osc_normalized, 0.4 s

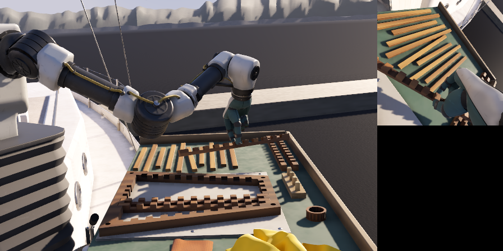R 449 -528 88, -17 -22 -96, 62 74 -28, 3, tips 15 34 124, 16 61 125, 6 45 63, -10 42 56, -22 41 51. Base. Camera -797 -1183 448, 82 54 -21, 54 -84 -5

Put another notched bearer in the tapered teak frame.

[-0.019, 0.008, 0.013, -0.001, -0.004, 0.001, 1.00, 0.000, 0.000, 0.000, 0.000, 0.000, 0.000, 0.000, 0.000, 0.000, 0.000, 0.000, 0.000, 0.000, 0.000, 0.000, -0.303, 0.230, -0.262]
